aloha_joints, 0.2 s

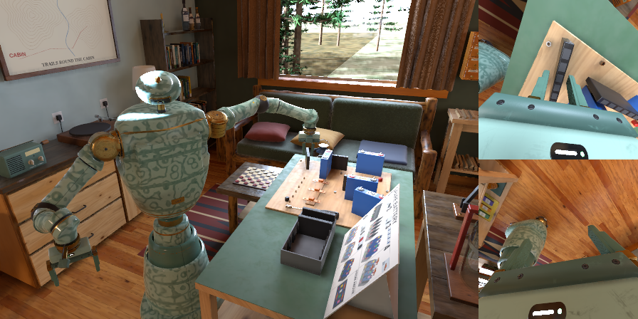R joints 16 51 3 112 163 164 124, 374 -430 50, -9 0 -100, 0 -100 0, 110. L joints 74 111 -100 55 141 -83 -76, 97 796 85, 0 -1 -100, 62 78 -1, 35. Torso joints 311. Base. Camera 1326 -372 802, -79 46 -41, 51 86 -2
[1.299, 1.941, -1.740, 0.958, 2.460, -1.453, -1.334, 0.32, 0.274, 0.888, 0.044, 1.958, 2.853, 2.855, 2.156, 1.00, 0.311, 0.000, 0.000, 0.000]

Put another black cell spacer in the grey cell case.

[1.300, 1.943, -1.742, 0.959, 2.461, -1.452, -1.336, 0.00, 0.274, 0.888, 0.044, 1.958, 2.853, 2.855, 2.156, 1.00, 0.311, 0.000, 0.000, 0.000]
